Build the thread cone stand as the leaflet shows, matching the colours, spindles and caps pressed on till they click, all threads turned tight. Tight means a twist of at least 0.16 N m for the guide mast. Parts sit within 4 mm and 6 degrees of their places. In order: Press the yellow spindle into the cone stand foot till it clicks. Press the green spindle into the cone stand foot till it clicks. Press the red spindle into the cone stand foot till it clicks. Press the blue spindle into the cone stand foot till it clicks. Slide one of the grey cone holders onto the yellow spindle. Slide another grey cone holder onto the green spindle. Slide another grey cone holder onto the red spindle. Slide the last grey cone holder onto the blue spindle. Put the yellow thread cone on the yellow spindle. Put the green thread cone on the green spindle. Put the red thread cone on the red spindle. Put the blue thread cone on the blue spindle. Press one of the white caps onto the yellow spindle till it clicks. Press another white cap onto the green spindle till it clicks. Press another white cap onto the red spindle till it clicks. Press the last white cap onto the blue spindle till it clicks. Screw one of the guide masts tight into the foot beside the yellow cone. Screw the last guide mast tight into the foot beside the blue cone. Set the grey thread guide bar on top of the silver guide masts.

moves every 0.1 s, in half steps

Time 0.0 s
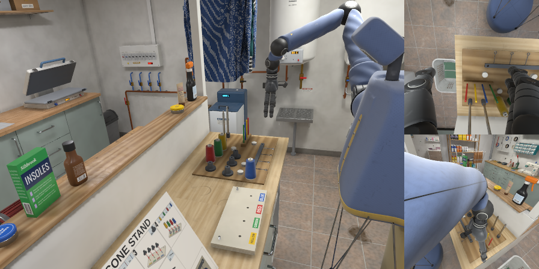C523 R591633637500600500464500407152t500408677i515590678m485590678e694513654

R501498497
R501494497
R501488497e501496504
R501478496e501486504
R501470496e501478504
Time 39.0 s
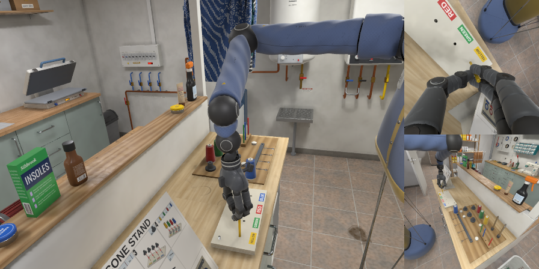C523 R520655439507600496550493414000t500493675i515505677m485505677e541526536

R501512498e500506500
R501514498t500501500
R502510497
hold
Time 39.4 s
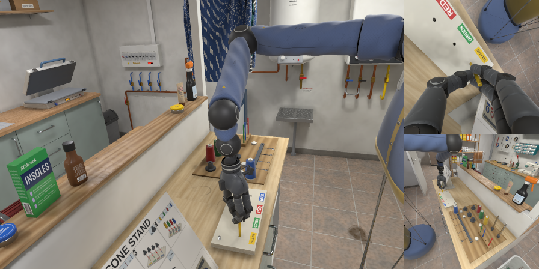C523 R520658439507600496550493414000t500493676i515506677m485507677e541527535

R501490496m500499500
R502480497i500499500
R501480498
R501486498t500506497i500495498m500496498
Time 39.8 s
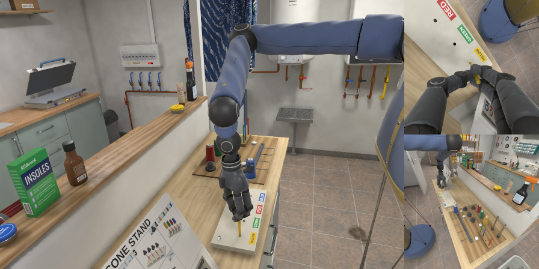C523 R520655439507600496550493414000t500493676i515506677m485506677e541526536

R500492497t500513494i500490496m500490496
Rt500518491i500487494m500486494
Ri500487494m500487494
Rt500511494i500492496m500491496
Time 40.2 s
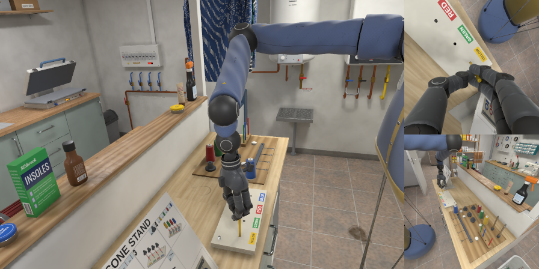C523 R519654439507600496550493414000t500496675i515504677m485504677e541525535

R502496497t500506497i500495498m500495498
R502490497
R501484498t500508497m500494498
Rt500507497i500495498m500495498
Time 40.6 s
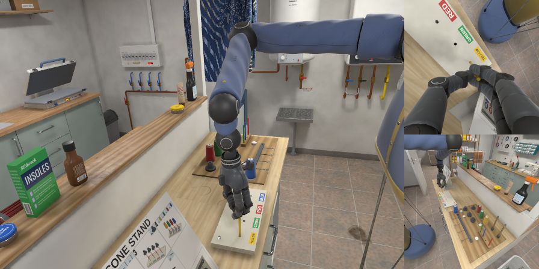C523 R520652439507600496550493414000t500495675i515504677m485505677e542524536

Rt500506497i500496498
R502502497t500505497m500496498
R502506497t500507497i500495498m500495498
R502508497t500510495i500492496m500492496
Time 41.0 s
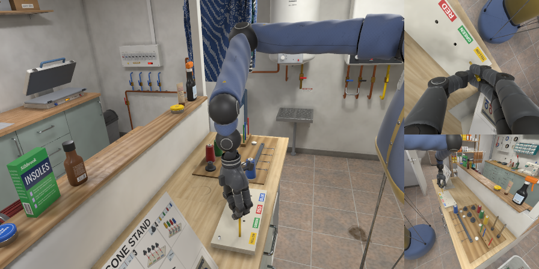C523 R520653439507600496550493414000t500494675i515505677m485505677e542525536

R500506497t500512494i500491496m500491496
R500508497t500509496i500493497m500493497
R502512497t500505497i500496498m500496498
R502516497t500507497i500495498m500494498
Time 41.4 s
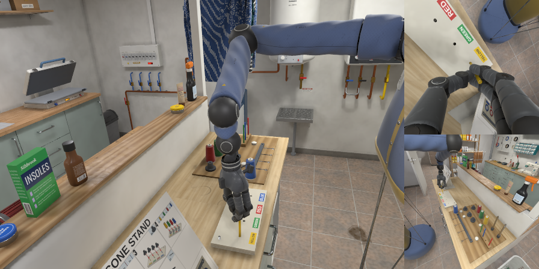C523 R520656439507600496550493414000t500495675i515504677m485505677e541527535

R501516498t500508496i500494497m500493497
R501510498t500509496i500493497m500492497
Ri500494497m500493497
R502488497
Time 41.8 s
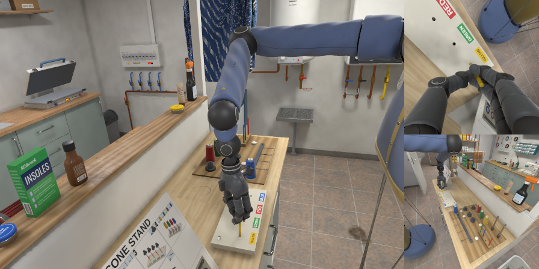C523 R520658439507600496550493414000t500495675i515504677m485505677e541528535

R502478497t500508496m500494497e502482504
R500478497
R500484497m500493497
Rt500509496
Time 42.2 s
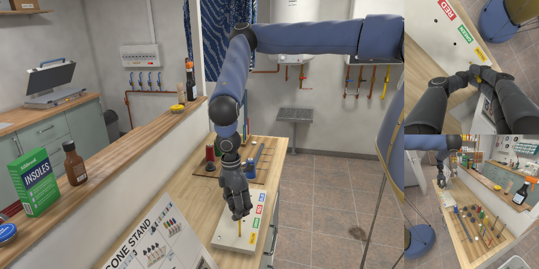C523 R520654439507600496550493414000t500495675i515504677m485505677e541525535

hold
R502498497
Rt500508496
R502496497t500507497i500495498m500494498
R501490498
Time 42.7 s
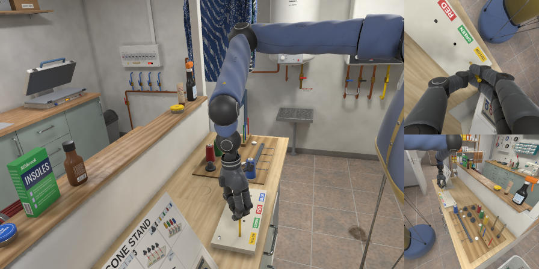C523 R520654439507600496550493414000t500495675i515504677m485505677e541525535

R501484498
Rt500504498i500497499m500496498
Rt500503498m500497498
R501502496t500504498m500496498
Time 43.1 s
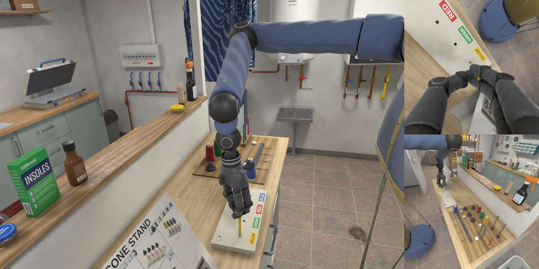C523 R520652439507600496550493414000t500494675i515505677m485505677e542524536

R501506496t500507497i500494498m500494498
R501508498t500509496i500493497m500492497
R501506498t500508496i500494497m500494497
R501508498t500502499i500499499m500498499
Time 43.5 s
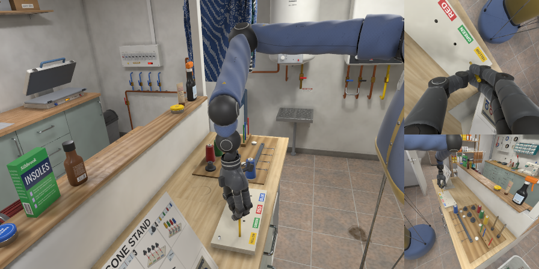C523 R520654439507600496550493414000t500495675i515504677m485505677e541525536

R502514497t500503499i500498499
R502518497
R502518497t500502499i500498499
R501512498t500501499i500499499m500498499
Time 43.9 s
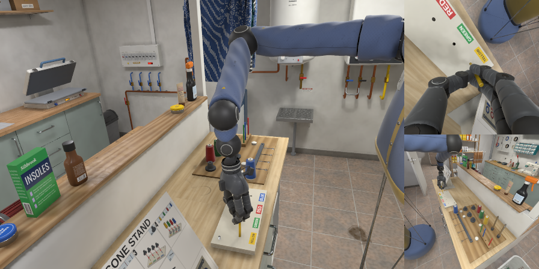C523 R520658439507600496550493414000t500494676i515505677m485505677e541528535

hold
R500486497t500503499i500498499m500497499
R501474496t500505498i500496499m500496498
R502474497t500506498m500495498
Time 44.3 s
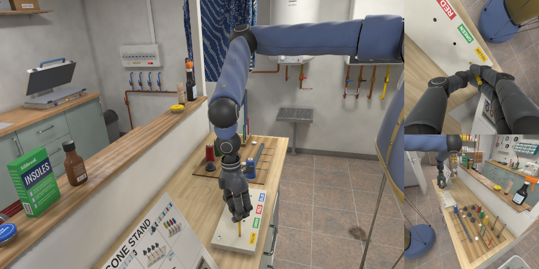C523 R520656439507600496550493414000t500495675i515505677m485505677e541527535

R502484497t500504498i500497499m500497498
R501490498t500502499i500498499m500498499
Rt500501500i500499500m500499500
Rt500503499i500498499m500497499
Ri500497499
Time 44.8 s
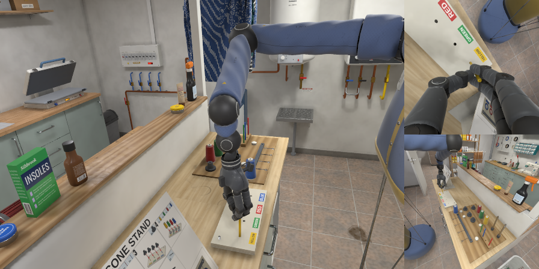C523 R520654439507600496550493414000t500494676i515505678m485505678e542526536

Rt500502499i500498499m500498499
hold
Rt500503499i500497499m500497499
Rt500504498i500496498m500496498
Rt500503499i500498499m500497499
Rt500501500i500499500m500499500
Rt500499500i500501500m500501500
Rt500498500i500502500m500501500
Rt500498500
Rt500499500i500501500m500499500
Rt500501500i500499500
hold
hold
Rt500500499
Rt500499500
Rt500501500
hold
Rt500501500
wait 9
Rt500496500i500503500m500503500
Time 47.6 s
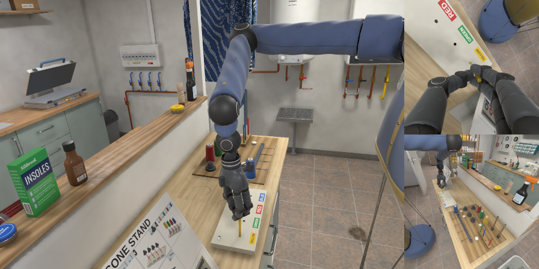C523 R520654439507600496550493414000t500493676i515506678m485506678e542526536

Rt500488501i500512501m500512501
Rt500483500i500511499m500515500
Rt500484500i500517500m500517500
Ri500512500
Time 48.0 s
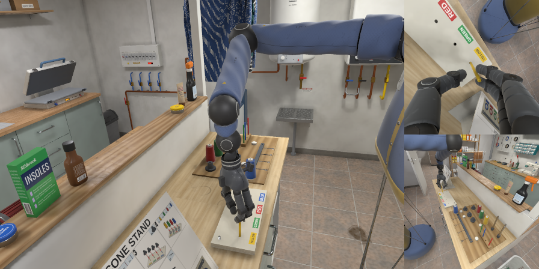C523 R520654439507600496550493414023t500475676i515521678m485522678e542526536

hold
hold
hold
hold
R501480496
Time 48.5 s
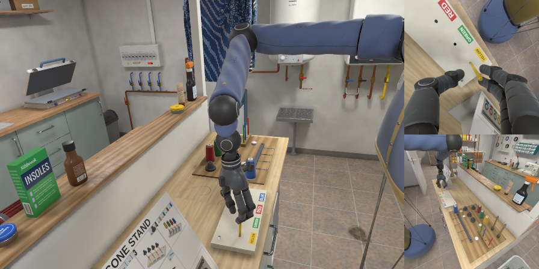C523 R520654439507600496550493414031t500473676i515526678m485526678e542526536

R503462492e501472498
R504450488
R509452484
R515462476
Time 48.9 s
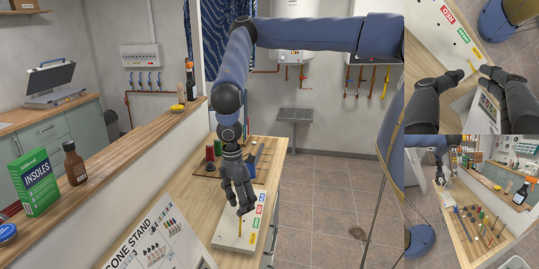C523 R521644437507600496550494414031t500473676i515526678m485526678e542519535

R523476470
R525490467
R521500469501500498500
R516504479
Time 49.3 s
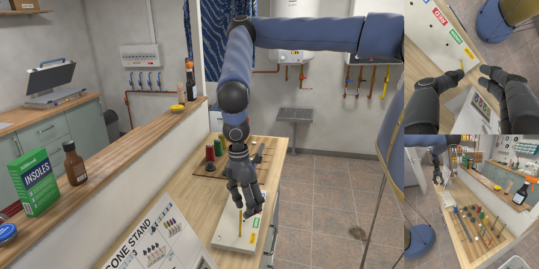C523 R525643431507600497550494414031t500473676i515526678m485526678e539519531

R507502490
hold
hold
R502502497
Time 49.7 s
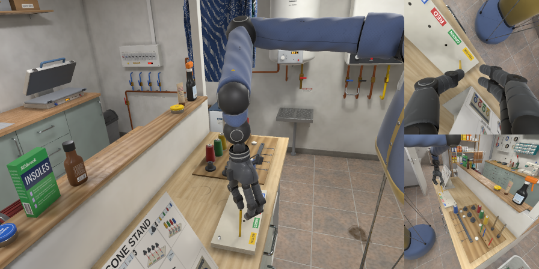C523 R526643431507600497550493414031t500473676i515526678m485526678e539519531

R502506494
R501508496
hold
R500502503
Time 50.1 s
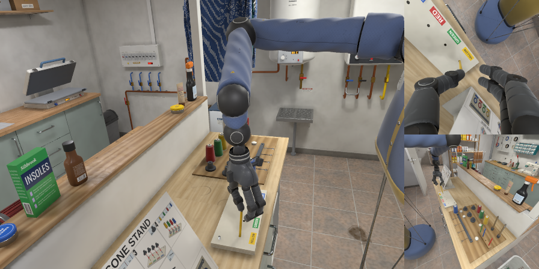C523 R526645430507600497550493414030t500474676i515526678m485526678e539520530

R500502507t500498501
R499500512
R498500513
R497502510t500497501
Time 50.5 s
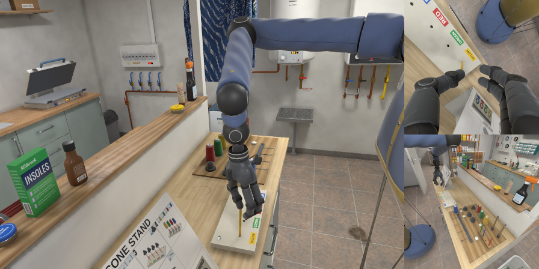C523 R525645433507600497550494414030t500474676i515526678m485526678e540520532

R498502506
Rt500496501
hold
Rt500497502
Rt500497502
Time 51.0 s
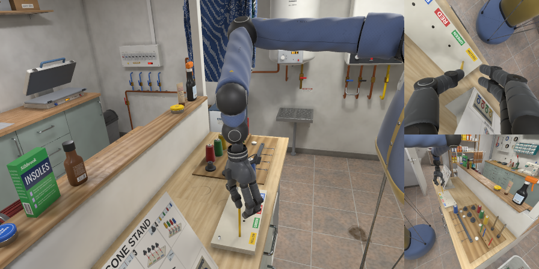C523 R525644434507600497550494414031t500473676i515526678m485526678e540520533

hold
R503506500
R503510500
R502514497e500506503
R502518497e500508503
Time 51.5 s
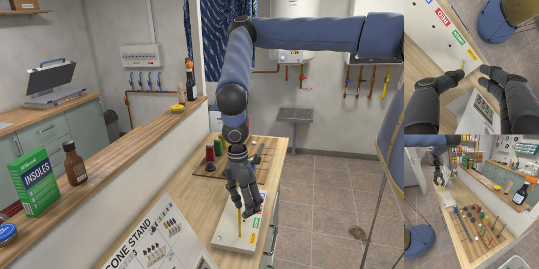C523 R524645434506600498550495414030t500473676i515526678m485526678e540519532

Re502516507
R505518496t500495502
R505518496
hold
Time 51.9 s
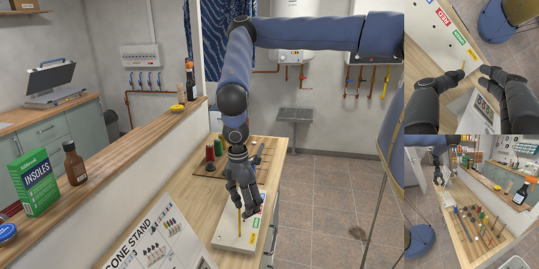C523 R524645434506600498550496413030t500474676i515526678m485526678e539519532

hold
R505506496t500494503
R505496496
R500490500
R496488505
